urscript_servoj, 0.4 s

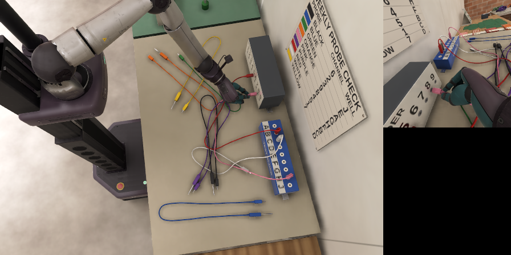R joints -30 88 -20 77 85 -35 50, 670 8 53, 76 2 -64, 0 -100 -3, 0, tips 14 38 125, 16 55 127, 6 43 74, -10 40 66, -21 39 59. Torso joints 930. Base. Camera 422 -490 1168, 0 33 -94, 99 -14 -5
servoj([-0.5150, 1.5357, -0.3489, 1.3449, 1.4887, -0.6131, 0.8750])
rq_move(255)
set_thumb([0.014, 0.038, 0.125])
set_index([0.016, 0.055, 0.127])
set_middle([0.006, 0.043, 0.074])
set_ring([-0.010, 0.040, 0.066])
set_little([-0.021, 0.039, 0.059])
set_torso([0.930])
set_base([0.000, 0.000, 0.0000])

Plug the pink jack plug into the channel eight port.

servoj([-0.4988, 1.5388, -0.3398, 1.3084, 1.5136, -0.6166, 0.8266])
set_thumb([0.017, 0.056, 0.119])
set_index([0.019, 0.036, 0.119])
set_middle([0.006, 0.043, 0.071])
set_ring([-0.010, 0.040, 0.063])
set_little([-0.021, 0.039, 0.057])
set_base([0.000, 0.000, -0.0001])
